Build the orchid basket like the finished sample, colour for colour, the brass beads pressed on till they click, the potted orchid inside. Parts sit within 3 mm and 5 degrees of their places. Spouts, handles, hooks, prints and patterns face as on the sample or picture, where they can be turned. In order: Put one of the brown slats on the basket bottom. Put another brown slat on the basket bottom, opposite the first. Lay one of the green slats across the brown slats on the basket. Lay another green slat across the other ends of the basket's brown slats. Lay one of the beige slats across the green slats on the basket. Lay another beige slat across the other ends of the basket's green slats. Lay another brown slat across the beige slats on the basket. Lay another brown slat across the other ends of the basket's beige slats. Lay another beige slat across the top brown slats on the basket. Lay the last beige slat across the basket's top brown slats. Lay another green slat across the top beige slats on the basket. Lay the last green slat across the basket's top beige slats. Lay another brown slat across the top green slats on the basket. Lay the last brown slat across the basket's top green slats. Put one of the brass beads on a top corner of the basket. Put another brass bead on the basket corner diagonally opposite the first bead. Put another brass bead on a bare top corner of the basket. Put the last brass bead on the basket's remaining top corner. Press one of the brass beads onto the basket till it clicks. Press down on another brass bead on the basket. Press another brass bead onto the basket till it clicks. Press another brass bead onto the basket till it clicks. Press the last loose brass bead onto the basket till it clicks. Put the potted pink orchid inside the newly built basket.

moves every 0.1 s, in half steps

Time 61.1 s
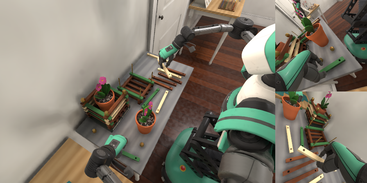C552 R539647412500600500403500477003t515533624i517559625m507545563r490542556l478542551e643602444 L481668296500600500461500408011t515471624i515435625m506457574r490460566l479461560e532602225

R459470459500538500500e446476497
R460470458498538501500e445470493
R460470456498538501500
R460468456501538502500
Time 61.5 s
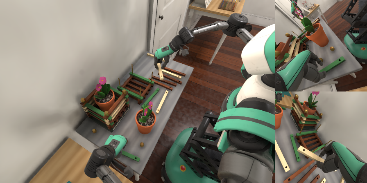C552 R532642404500600499400500501003t515533624i517559625m507545563r490542556l478542551e631597442 L480667296500600500461500408011t515471624i515435625m506457574r490460566l479461560e532602225

R460470456500538500500
R458470457500538500500
R458472457500538500500t504518494
R457474455501536502500
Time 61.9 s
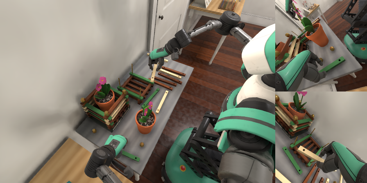C552 R523636395500600500404500528003t515533624i517559625m507545563r490542556l478542551e616592436 L481668296500600500461500408011t515471624i515435625m506457574r490460566l479461560e532602225

R456478453501534502500e424470454
R457494455500528500500
R461508460500522500500
R476522473500512500500
